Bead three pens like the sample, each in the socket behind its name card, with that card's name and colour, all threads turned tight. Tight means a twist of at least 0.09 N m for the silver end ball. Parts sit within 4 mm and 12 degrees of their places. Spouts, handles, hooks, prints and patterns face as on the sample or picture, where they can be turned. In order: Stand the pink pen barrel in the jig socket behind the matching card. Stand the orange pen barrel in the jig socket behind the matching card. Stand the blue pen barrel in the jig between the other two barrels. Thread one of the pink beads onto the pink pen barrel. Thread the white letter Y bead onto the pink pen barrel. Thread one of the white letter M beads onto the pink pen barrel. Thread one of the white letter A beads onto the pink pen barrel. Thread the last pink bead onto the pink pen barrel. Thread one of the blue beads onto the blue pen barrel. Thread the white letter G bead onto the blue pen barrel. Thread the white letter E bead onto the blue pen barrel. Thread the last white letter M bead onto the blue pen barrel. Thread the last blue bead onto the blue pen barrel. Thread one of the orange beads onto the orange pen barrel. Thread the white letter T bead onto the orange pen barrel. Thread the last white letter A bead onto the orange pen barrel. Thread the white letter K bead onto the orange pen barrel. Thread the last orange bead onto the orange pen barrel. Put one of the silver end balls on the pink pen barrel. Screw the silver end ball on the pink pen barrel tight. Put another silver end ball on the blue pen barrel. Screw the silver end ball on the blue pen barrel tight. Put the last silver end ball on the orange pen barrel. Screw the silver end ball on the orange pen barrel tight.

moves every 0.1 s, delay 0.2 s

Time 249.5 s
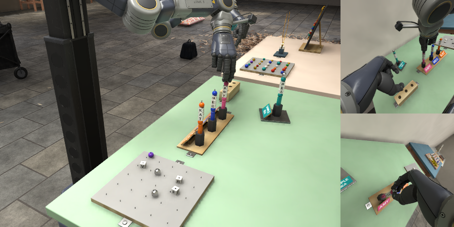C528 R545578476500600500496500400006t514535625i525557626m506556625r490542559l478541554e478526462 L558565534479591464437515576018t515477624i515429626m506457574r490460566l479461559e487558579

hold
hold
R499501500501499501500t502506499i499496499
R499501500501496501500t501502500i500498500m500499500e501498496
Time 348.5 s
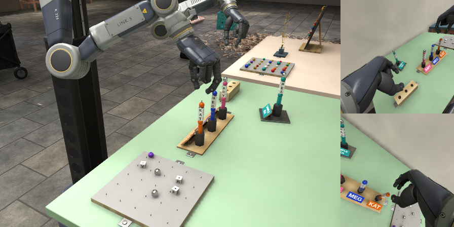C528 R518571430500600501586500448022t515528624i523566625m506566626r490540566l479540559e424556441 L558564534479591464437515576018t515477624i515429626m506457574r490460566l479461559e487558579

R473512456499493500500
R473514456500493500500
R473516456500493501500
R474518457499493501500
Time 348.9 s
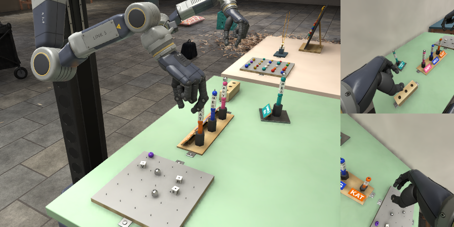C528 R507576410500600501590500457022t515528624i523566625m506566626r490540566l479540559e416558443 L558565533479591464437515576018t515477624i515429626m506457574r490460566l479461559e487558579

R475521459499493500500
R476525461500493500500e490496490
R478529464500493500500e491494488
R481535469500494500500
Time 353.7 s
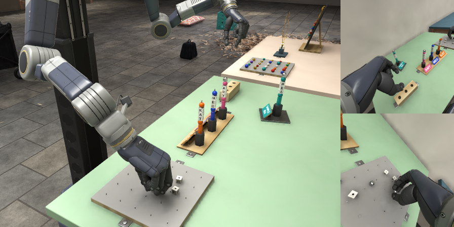C528 R489608379500600501598500479007t515535624i524557625m506556626r490541561l478540555e411555438 L558564533479591464437515576018t515477624i515429626m506457574r490460566l479461559e487558579

R516460528500490500500i499497499r500500499l500501499
R519464533500489500500t500506498
R522469537500489500500m500496498
R523473539500490500500r500501499l501500499
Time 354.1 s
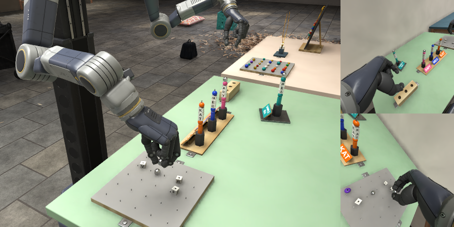C528 R494592387500600500600500491007t515535624i524557625m506556626r490541561l478540555e411554436 L558564533479591464437515576018t515477624i515429626m506457574r490460566l479461559e487558579

R524477541501490500500
R525479542501490500500
R525482542500490500500e514494490
R525485543500489500500
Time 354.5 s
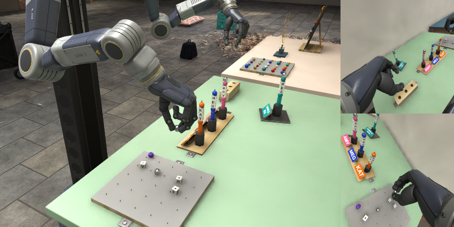C528 R504580404500600500600500507007t515534624i523557625m506556626r490542559l479541554e415553434 L558565533479591464437515576018t515477624i515429626m506457574r490460566l479461559e487558579

R526488544500489500500
R526490544501490499500
R526493544501490499500
R526496545500490500500
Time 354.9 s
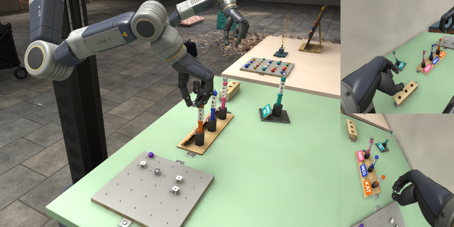C528 R517573425499600500597501525007t515534624i523557625m506556626r490542559l479541554e424550430 L558564533479591464437515576018t515477624i515429626m506457574r490460566l479461559e487558579

R526500544500490500500
R525503541500491499500e524491499
R519505532500493499500
R512505522500495499500
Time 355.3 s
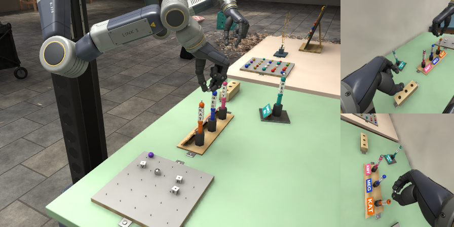C528 R529573444499600500592501539007t515534624i523557625m506556626r490542559l479541554e435547430 L558565533479591464437515576018t515477624i515429626m506457574r490460566l479461559e487558579

R506504513501497499500
R502502506501498500500
R500500502500499500500
hold
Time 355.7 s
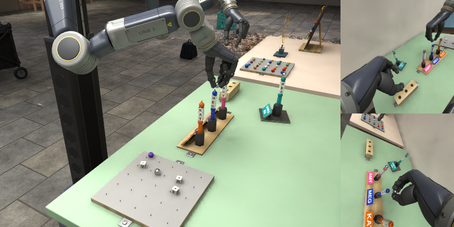C528 R534574453500600500589500545007t515534624i523557625m506556626r490542559l479541554e438546431 L558565534479591464437515576018t515477624i515429626m506457574r490460566l479461559e487558579

hold
R498500500
hold
hold
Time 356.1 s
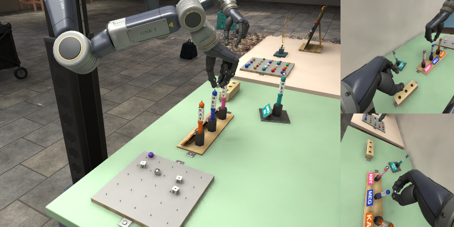C528 R534575453500600500589500546007t515534624i523557625m506556626r490542559l479541554e439546431 L558565534479591464437515576018t515477624i515429626m506457574r490460566l479461559e487558579

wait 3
R498500499
hold
hold
R499499500
hold
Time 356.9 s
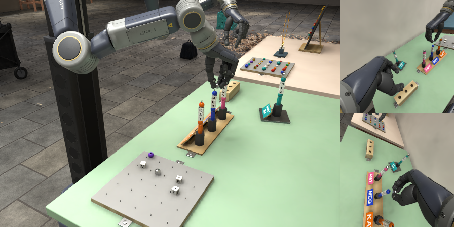C528 R534575453500600500589500546007t515534624i523557625m506556626r490542559l479541554e439546431 L558565533479591464437515576018t515477624i515429626m506457574r490460566l479461559e487558579

R498499502
R496499505
R496501507
R497502505
R497503503t499506498i500497499m500497499
R498504501
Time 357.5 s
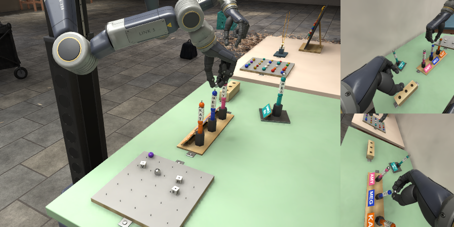C528 R533575455500600500589500546007t515534624i523557625m506556626r490542559l479541554e438547432 L558565533479591464437515576018t515477624i515429626m506457574r490460566l479461559e487558579

R499505500
R499504500
R499503501
R499503500
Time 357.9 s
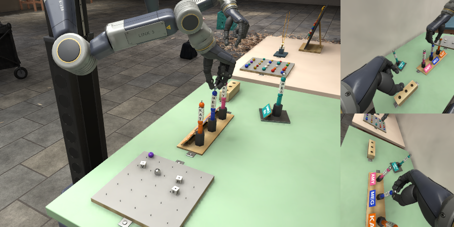C528 R533577455500600500589500546006t515535624i524556625m507556626r490542559l479541554e437547432 L558565534479591464437515576018t515477624i515429626m506457574r490460566l479461559e487558579

R498502500
hold
hold
R499500500
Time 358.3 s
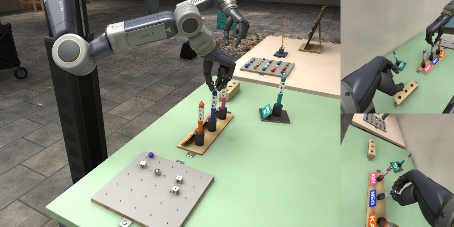C528 R533578456500600500589500546006t515535624i524556625m507556626r490542559l479541554e437548433 L558565534479591464437515576018t515477624i515429626m506457574r490460566l479461559e487558579

hold
R499500500500506500500
R499500500500518500500
R499500500500530500500
R498500500500540500500t501506499
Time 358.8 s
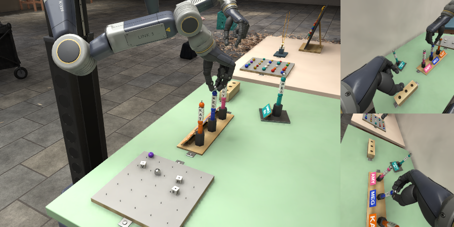C528 R533578456500600500590500543006t515534624i524556625m507556626r490542559l479541554e437548433 L558565533479591464437515576018t515477624i515429626m506457574r490460566l479461559e487558579

R498501500500545500500
R499501500500547500500
R500501500499548500500e518500513
R500501500499548500500
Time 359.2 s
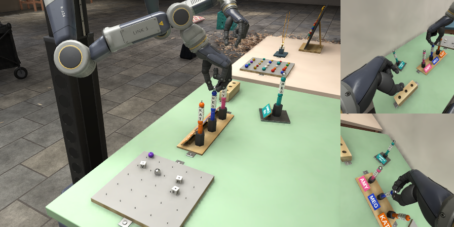C528 R533578455500600500599500490007t514534624i524556625m507556626r490542559l479541554e435553441 L558564534479591464437515576018t515477624i515429626m506457574r490460566l479461559e487558579

R499501499500548500500
R499501500500548500500t502507498
R499501500500548501500
R499501500500547501500
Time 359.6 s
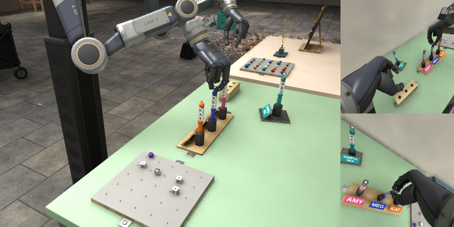C528 R533578455500600501568500427006t514534624i524556625m507556626r490542559l479541554e444552447 L558565534479591464436515576018t515477624i515429626m506457574r490460566l479461559e487558579

R498501500500543500500e534480517
R498501500500536500500
R498501500500524501500
R498501500501511501500
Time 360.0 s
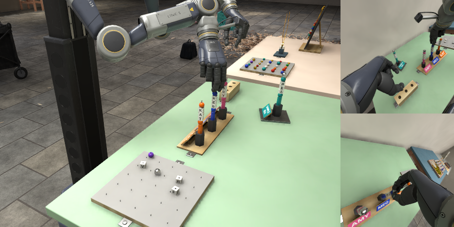C528 R533578455501600500507500400006t515535624i524556625m507556626r490542559l479541554e459545455 L558565534479591464437515576018t515477624i515429626m506457574r490460566l479461559e487558579

hold
hold
R498501500500498501500t501505499i500499500
R499501500500495501500t500502500m500499500
